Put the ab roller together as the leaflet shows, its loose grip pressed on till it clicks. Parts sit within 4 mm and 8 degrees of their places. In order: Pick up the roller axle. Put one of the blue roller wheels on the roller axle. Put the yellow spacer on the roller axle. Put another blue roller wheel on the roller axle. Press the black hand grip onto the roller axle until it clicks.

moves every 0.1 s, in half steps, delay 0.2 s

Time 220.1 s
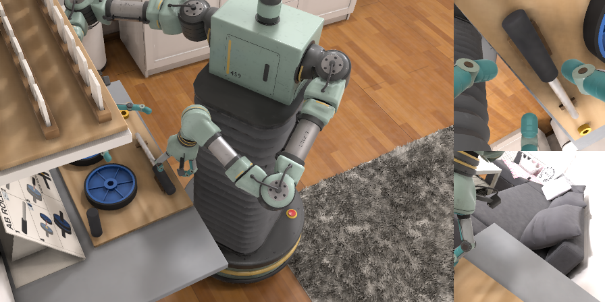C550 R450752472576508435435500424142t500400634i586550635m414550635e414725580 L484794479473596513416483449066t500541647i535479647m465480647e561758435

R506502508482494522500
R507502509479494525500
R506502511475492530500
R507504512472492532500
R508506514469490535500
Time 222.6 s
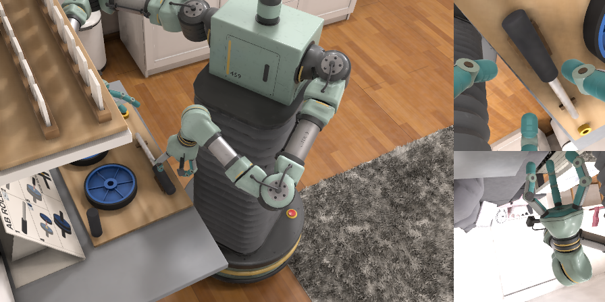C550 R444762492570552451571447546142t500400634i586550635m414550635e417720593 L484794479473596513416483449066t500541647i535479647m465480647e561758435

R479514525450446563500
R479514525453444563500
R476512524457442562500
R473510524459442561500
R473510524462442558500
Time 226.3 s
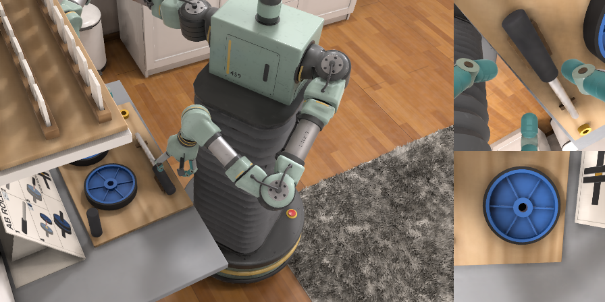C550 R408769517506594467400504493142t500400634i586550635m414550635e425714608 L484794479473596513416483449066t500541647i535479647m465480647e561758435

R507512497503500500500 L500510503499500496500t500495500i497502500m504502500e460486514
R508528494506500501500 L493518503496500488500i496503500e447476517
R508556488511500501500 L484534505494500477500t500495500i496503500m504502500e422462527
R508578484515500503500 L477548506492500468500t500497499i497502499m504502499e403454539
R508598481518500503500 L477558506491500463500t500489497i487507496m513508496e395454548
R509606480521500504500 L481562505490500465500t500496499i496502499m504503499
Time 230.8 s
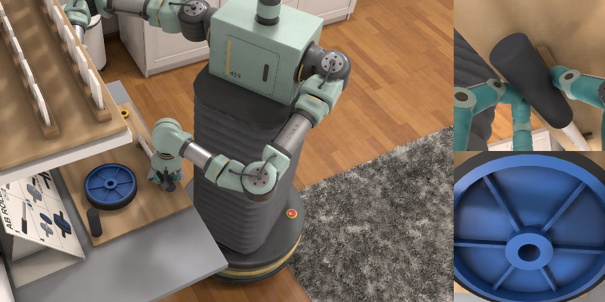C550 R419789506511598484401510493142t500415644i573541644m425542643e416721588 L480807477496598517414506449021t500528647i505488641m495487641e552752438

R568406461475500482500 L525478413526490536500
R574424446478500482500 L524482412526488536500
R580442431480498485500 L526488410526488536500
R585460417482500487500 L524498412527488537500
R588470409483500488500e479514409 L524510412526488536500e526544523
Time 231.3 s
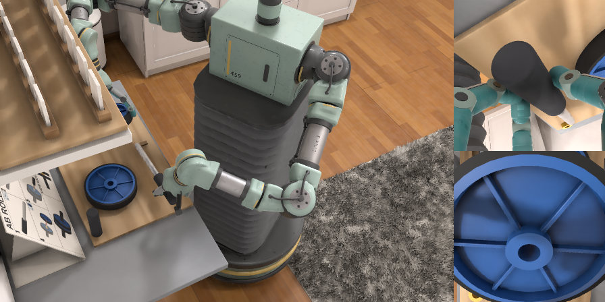C550 R433767498524590464403521490142t500415644i573541644m425542643e416718590 L483800459469588535418494443021t500528647i505488641m495487641e576760431

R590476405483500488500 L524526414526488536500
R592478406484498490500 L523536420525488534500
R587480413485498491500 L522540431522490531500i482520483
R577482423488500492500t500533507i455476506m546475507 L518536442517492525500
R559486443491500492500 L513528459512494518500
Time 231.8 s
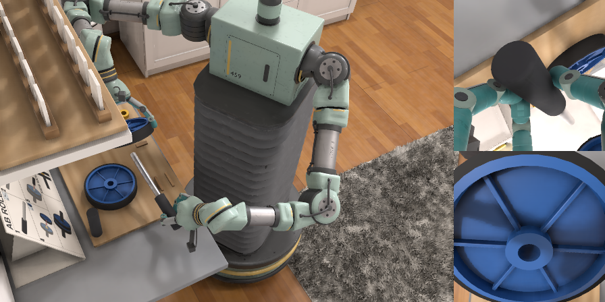C550 R452760478532582453405529486142t500415644i573541644m425542643e412720571 L487802440444568547426486434021t500528647i505488641m495487641e592771435

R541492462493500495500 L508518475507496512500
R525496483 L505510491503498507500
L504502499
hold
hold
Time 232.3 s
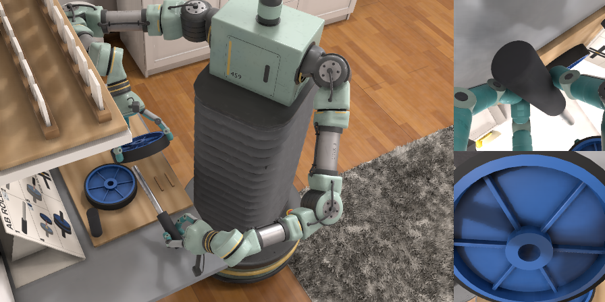C550 R463757465536577447407532484142t500415644i573541644m425542643e412722556 L489808430434555551431483429021t500528647i505488641m495487641e595775438

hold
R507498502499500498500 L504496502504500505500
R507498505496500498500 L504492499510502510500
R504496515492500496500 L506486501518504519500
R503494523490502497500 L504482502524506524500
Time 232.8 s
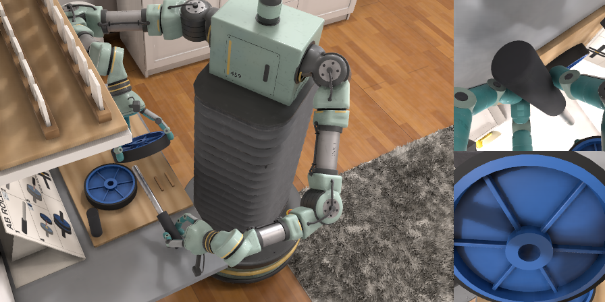C550 R463757465536577447407532484142t500415644i573541644m425542643e412722557 L489808430434555551431482429021t500528647i505488641m495487641e595775438

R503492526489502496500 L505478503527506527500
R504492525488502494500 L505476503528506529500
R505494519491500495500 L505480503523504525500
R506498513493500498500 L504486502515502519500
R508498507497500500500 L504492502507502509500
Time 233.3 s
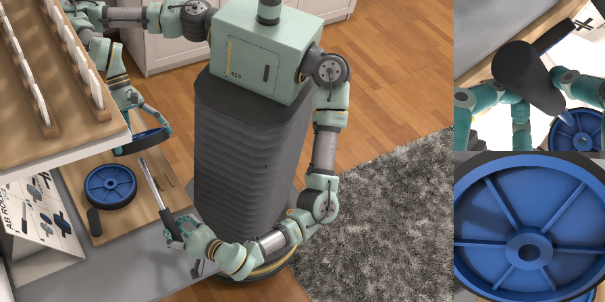C550 R462755469538571440408534482142t500415644i573541644m425542643e412723566 L489803430429534561431483429021t500528647i505488641m495487641e592777439

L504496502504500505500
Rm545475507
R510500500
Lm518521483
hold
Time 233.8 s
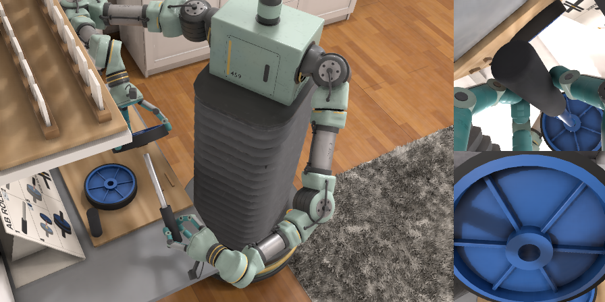C550 R461755471538568438408535482142t500415644i573541644m425542643e412723570 L489801430427524564432482429021t500528647i505488641m495487641e590777440

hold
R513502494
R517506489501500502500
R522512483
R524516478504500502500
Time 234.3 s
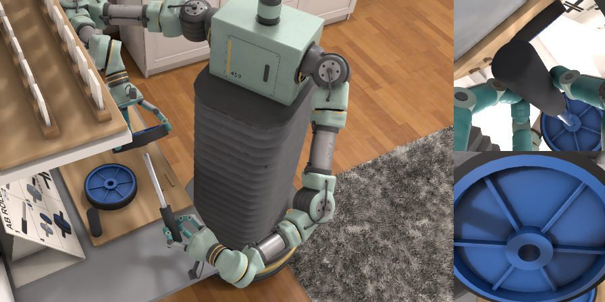C550 R461755471538568438408535482142t500415644i573541644m425542643e412723570 L489801430427524564432482429021t500528647i506488641m495487641e590777440

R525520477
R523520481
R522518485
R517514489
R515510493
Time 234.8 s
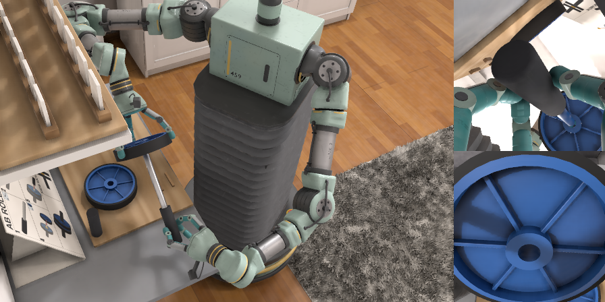C550 R464759466538570439408534482142t500415644i573541644m425542643e412725563 L489801430427524564432482429021t500528647i506488641m495487641e590777440

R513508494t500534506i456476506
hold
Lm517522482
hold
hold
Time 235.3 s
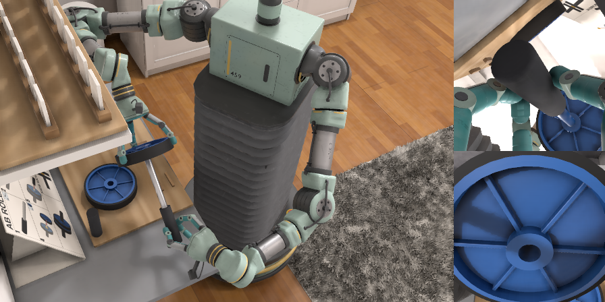C550 R465761464538569439408534482142t500416644i573542644m425543643e412727560 L489801430427524564432482429021t500528647i506488641m495487641e590777440

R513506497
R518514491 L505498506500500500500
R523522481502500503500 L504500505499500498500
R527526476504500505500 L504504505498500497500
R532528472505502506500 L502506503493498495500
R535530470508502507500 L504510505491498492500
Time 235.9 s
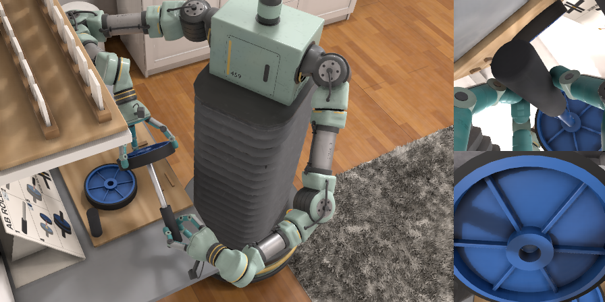C550 R467763462537570439408534482142t500416644i573542644m425543643e412728558 L489801430427525564432483429021t500528647i506488641m495487641e590777440

R538534467509502508500 L505512503488496489500
R538536464510502510500 L505514506487496487500m518520483
R538538464510502510500 L504514505486496486500
R535538467510504510500 L504514505486496486500
R532538469510504510500e513514456 L502512503487496487500
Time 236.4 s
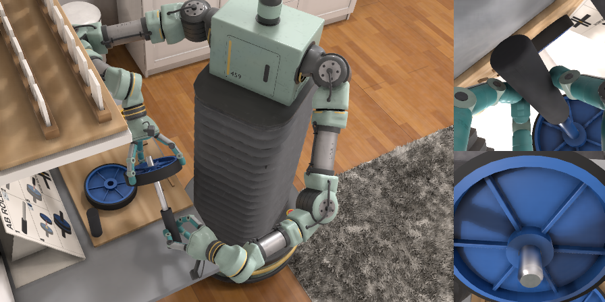C550 R472771454532575443406530486142t500416644i573542644m425543643e414732544 L489804430428535560432482429021t500528647i506488641m495487641e592777439

R528534475507502509500e514512463 L502512503488496489500
R525530480506502508500 L502508506491498492500
R522524485 L504506505493498495500
R517516492502500503500t500534507i457475507
hold
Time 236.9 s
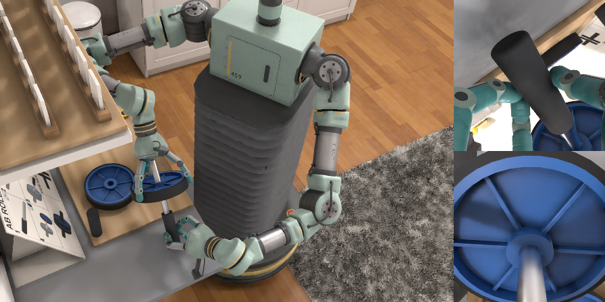C550 R477779448526580446404525490142t500416644i573542644m425543643e418733531 L489807430431546555432483429021t500528647i506488641m496488640e594776439

L502500503499500498500
hold
L502500503
R508502501t500525507i468481508m534481509 Li480519482
R508500501t500508503i489494504m511494505
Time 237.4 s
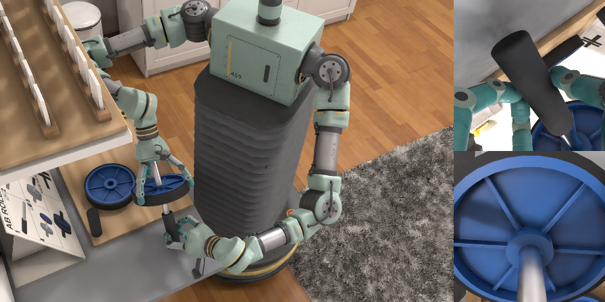C550 R478780447526581447403524490142t500416644i573542644m425543643e419734529 L489808430431548555431483429021t500528647i506488641m496488640e594776438

Rt500499500i500501500m499500500
Rt500498500i501501500m499501499
R508498504t500497500i502501500m499501499
R505492509t500497499i503501499m499501498
R502484516t500489493i510505493m489507492
R499470524t500491494i508504494m487508490
R495460529t500494496i505503496m487508490
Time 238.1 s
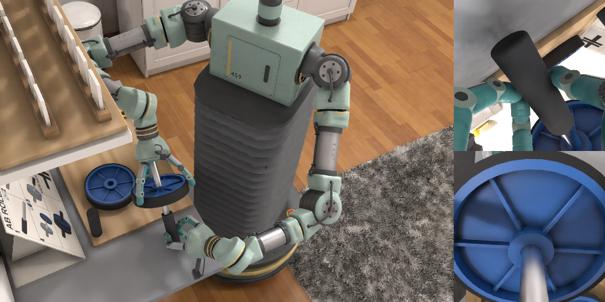C550 R478780447526581447403524490142t500412644i576545643m420546640e419734529 L489808430431548555431483429021t500528647i506488641m496488640e594776438

R495462529t500499499i501500499m497502497
R497470522t500501500m504498502
R503486513m507496505
Rm506496504
Rm505497504
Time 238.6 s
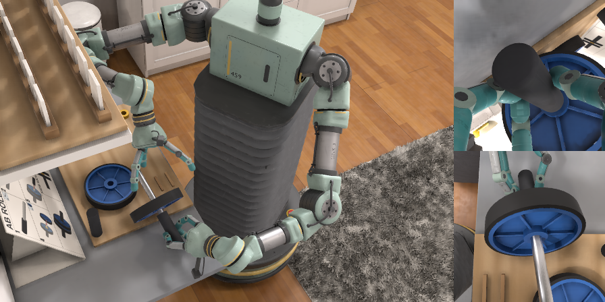C550 R475772452526581446403524490142t500403638i583548638m410552632e416729534 L489808430431548555431483429021t500528647i506488641m496487641e594776438

hold
hold
R510502503
hold
hold
